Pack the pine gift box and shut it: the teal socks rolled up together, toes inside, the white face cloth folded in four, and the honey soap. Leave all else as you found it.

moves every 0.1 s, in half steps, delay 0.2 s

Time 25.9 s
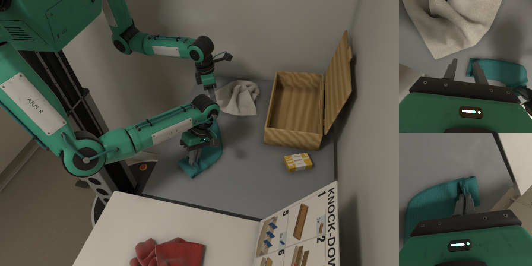C546 R473691402469592476428461443006e413623365 L494679471510599497511496401038e411631523

hold
hold
R499498502
R502494504
R511488509501496496500
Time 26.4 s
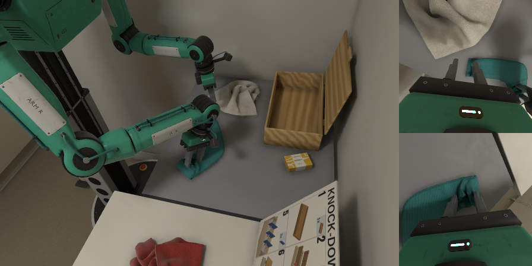C546 R473691402469592476428461443040e413623365 L494679471510599497511496401036e411631523

R520478513503492490500
R512456501508484473500 L497498498
R495434483512474459500e444492416 L496498492500504500500
R478432460512474459500e431484397 L485498468501512496500
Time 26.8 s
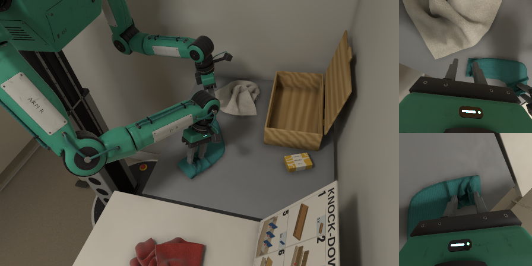C546 R476688404475594476428466439040e413623365 L494679471510599497511496401036e411631523

R474444442509480469500e433478401 L474498442502522494500
R474460426506486479500 L466500417503532492500
R476470417504490485500 L463500402503538492500
R475474415503492490500 L459500394503540492500
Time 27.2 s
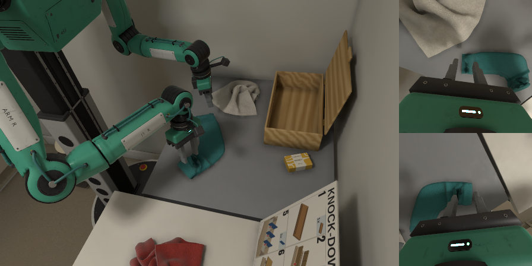C546 R472676395504598482434490426040e400620346 L491679463512599497499497400036e411631521

R473476415503494490500 L459500394502542491500
R473474415501494488500e444450426 L457500395503542490500
R473474415503494490500e446442427 L457500395503542490500
R475474415502494491500e445438431 L457500395503542492500
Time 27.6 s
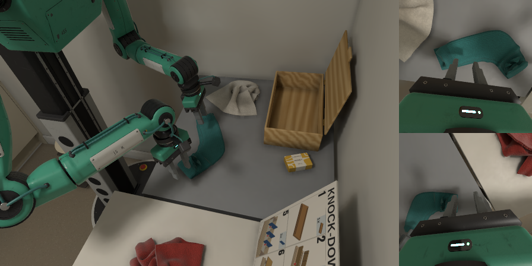C546 R467670376514598486437497422040e387613329 L483679440517598495469501405036e413632514

R474476416502492491500e444436436 L457500395503540492500
R476476417503492490500e444430438 L457500395502540491500
R476474417503494490500 L458500398502540491500
R475474425502494491500 L461506404502538491500
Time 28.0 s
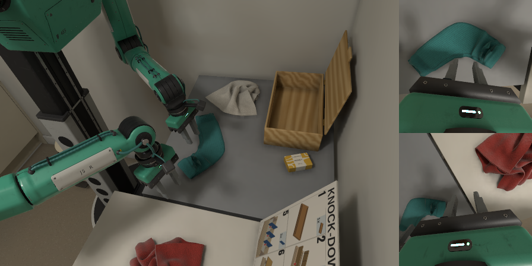C546 R462666358521597489442503419040e375600314 L474680417522597493443507418036e417632504

R478478434502494491500 L464514413501536493500
R488484457 L476512446501524496500
R494492485 L489506481
R499496502
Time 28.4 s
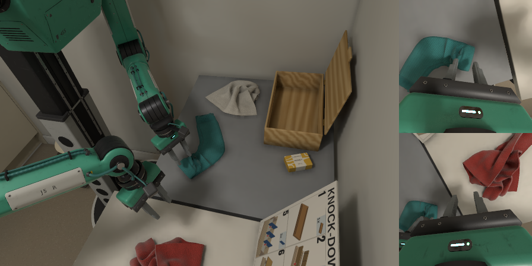C546 R458661342528596492445509417040e365584304 L467682397525596489423512437036e421631492

hold
hold
L499498502
hold
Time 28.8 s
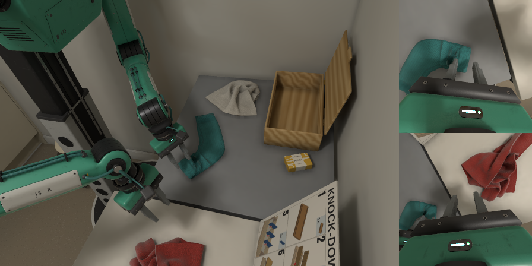C546 R458661341528596492445509417040e363582302 L466682396525596488422512438036e422631491

hold
R499498504
hold
hold
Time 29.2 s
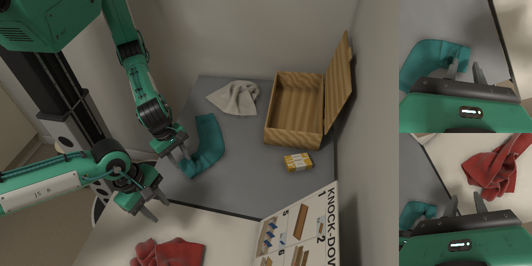C546 R457661341528596492445509417040e363582302 L466682396525596488422512438036e422631491

hold
L505530507
L510560510
L510562510
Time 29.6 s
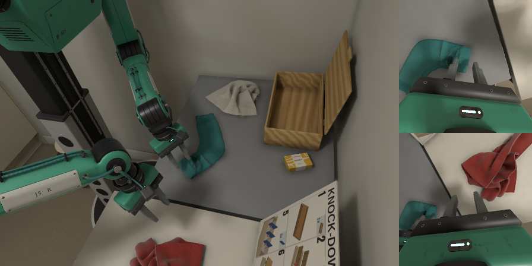C546 R457661341528596492445509417040e363582302 L466683396525596488422512438036e422631491

L503542505
L500522503
hold
hold
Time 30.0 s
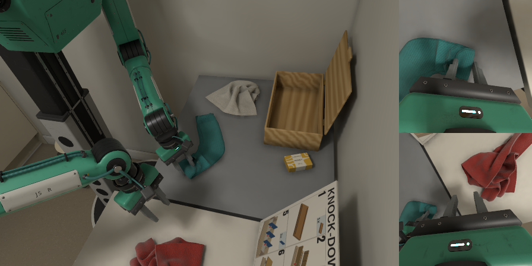C546 R458661341528596492445509417040e363582302 L468694397525596488422512438036e423631491

hold
hold
L499502504499500502464
hold
L501502506
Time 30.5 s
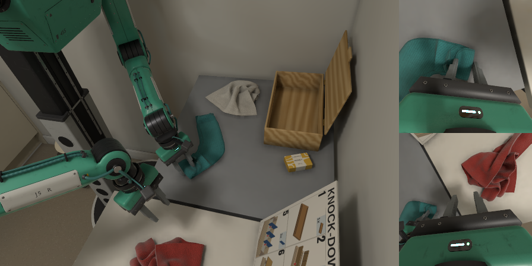C546 R457661341528596492445509417040e363582302 L468694397525596488422513438036e423631491

hold
L499504504
L501504506
L501502506498498503500
L501498506494498508500
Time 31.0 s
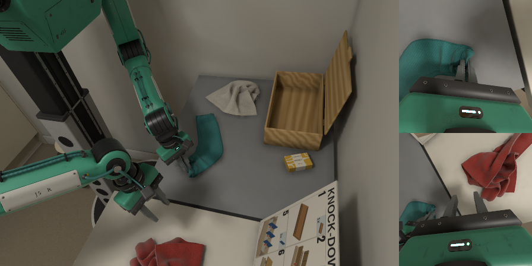C546 R457661341528596492445509417040e363582302 L469694398525596488422512438005e423631491

L502488507483500522500e514502521
L504474508472502536500
L507466511464502546500
L509464512461500550500
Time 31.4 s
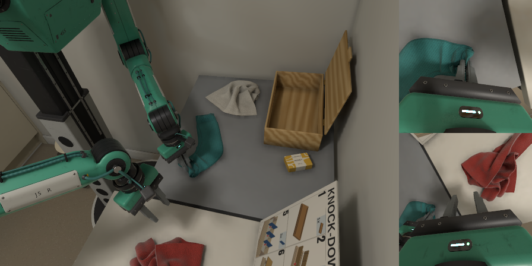C546 R457661341528596492445509417040e363582302 L469694398521597484422506437005e423631494

L515468514459500552500
L519474518461500550500
L526488523467500542500
L533502529474500530500
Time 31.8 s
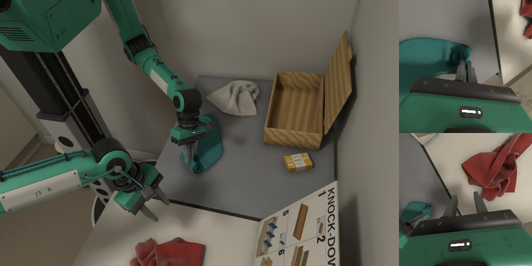C546 R457661341528596492445509417040e363582302 L471687400485589456429459443005e427631501

L542514533482500519500
L546520539491500511500
L551520542
L546516541
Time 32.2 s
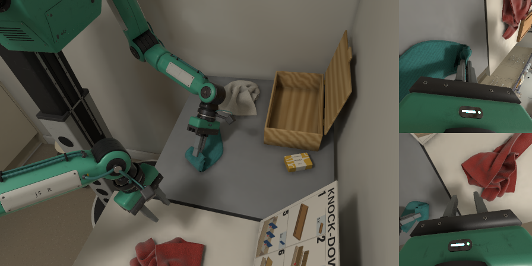C546 R457661341528596492445509417040e363582302 L478687406465572440442433453004e433631504

L530508526
hold
hold
hold
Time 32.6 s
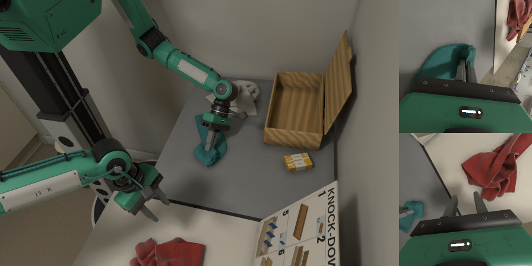C546 R457661341528596492445509417040e363582302 L487690413464571439443432454004e439629506

L498500503
hold
L498500506
hold
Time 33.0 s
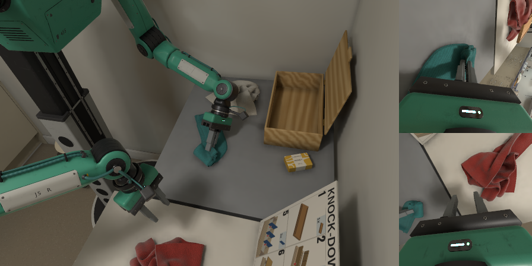C546 R457661341528596492445509417040e363582302 L488690413464571440443432454004e439629506

L498500503
hold
hold
L499498502
L499498502500500500533
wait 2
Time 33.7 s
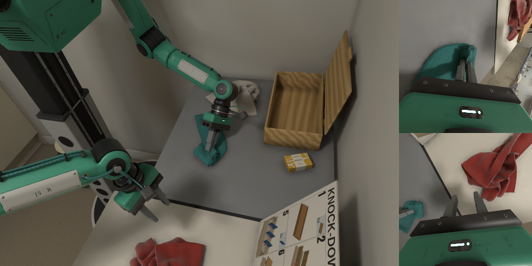C546 R457661341528596492445509417040e363582302 L487691413464571440443432454004e439629506

hold
hold
L499502504
L501496506
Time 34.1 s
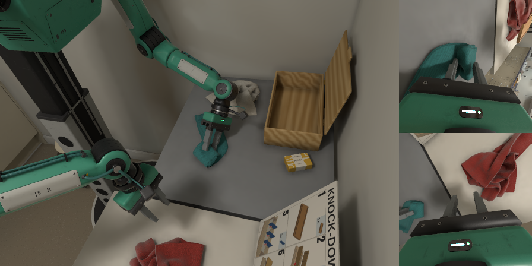C546 R457661341528596492445509417040e363582302 L487690413464571440443432454037e439629506

L505482514
L508466519501500498500
L505456517509500489500
L497456510519498479500
L485468496533496468500
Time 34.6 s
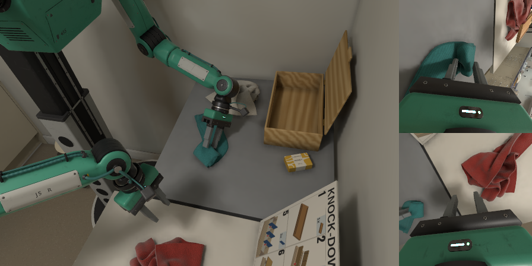C546 R458661341528596492445509417040e363582302 L489687415464572440443432454037e439629508

L476482481543496458500
L473496473549494454500
L476506476548494451500
L476512479548494451500
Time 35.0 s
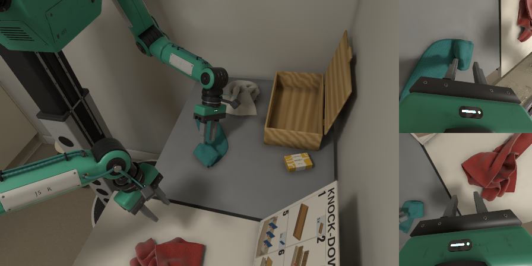C546 R457661341528596492445509417040e363582302 L486680415483589458432459440037e437630510

L478512483545494456500
L487506490527496473500
L496500499510500490500
hold
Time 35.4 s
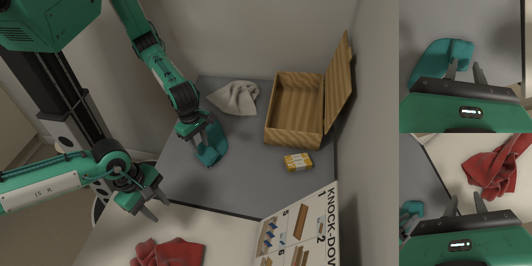C546 R457661341528596492445509417040e363582302 L481682409516598491429506430037e435630500

L499498504500500500500
hold
L499504502
L503530502500498500500
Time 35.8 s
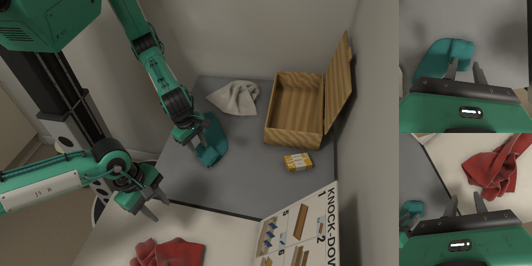C546 R458661341528596492445509417040e363582302 L481682409521598496429512431037e435630498

L508558503500496500500
L508560503
L503544502
L500522503
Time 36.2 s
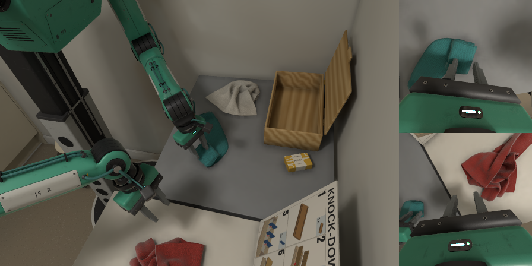C546 R457661341528596492445509417040e363582302 L482689409521598496430512429037e435630497

hold
hold
hold
hold
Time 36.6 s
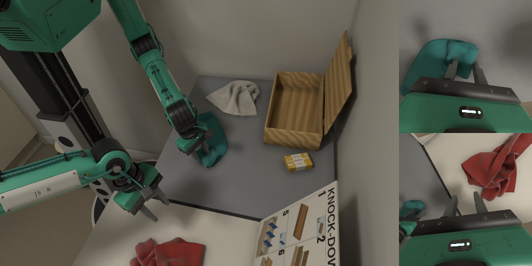C546 R457661341528596492445509417040e363582302 L482694409521598496431513429038e435630496

hold
L501506506499500502490
L501506506499500502490
L501506506499500502490
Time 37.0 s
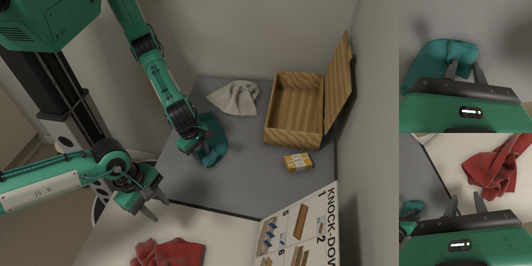C546 R457661341528596492445509417040e363582302 L482694409521598497431513429038e435630496

L499506504499500502490
L499506504499500502490
L499506504499500502490
L501502506495500503491
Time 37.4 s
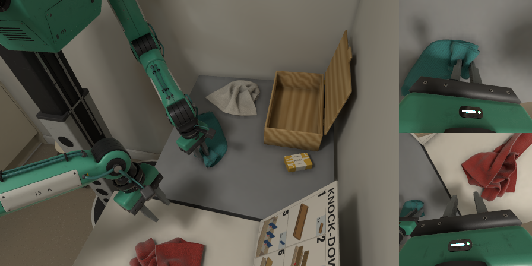C546 R457661341528596492445509417040e363582302 L483694409521598496431513429018e435630496

L501496506489498511494
L501482508473494525495
L504466508459490536500
L510458513451488543500
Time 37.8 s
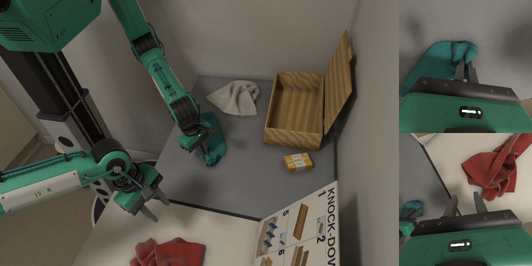C546 R457661341528596492445509417040e363582302 L483693410516598491431505428008e435630498

L516456515448484543500
L521462522448480540500
L527470524450478535500
L534492532459468526500
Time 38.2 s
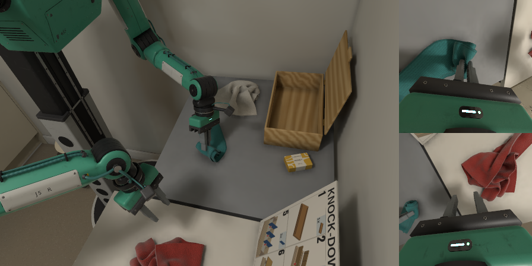C546 R457661341528596492445509417040e363582302 L486685412490590457444460427008e433631507

L536510538471460518500
L523522551484456508500
L509524560493456502500
L498522567497462500500
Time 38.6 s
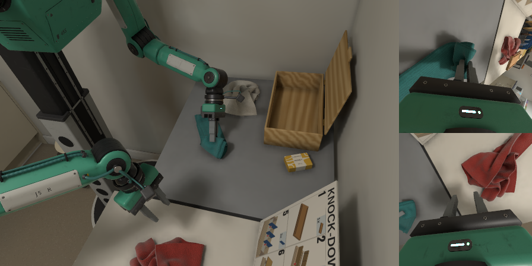C546 R457661341528596492445509417040e363582302 L493684419491573433471433431008e428631513

L494516566498472499500
L494510543500484500500
L498504516
hold
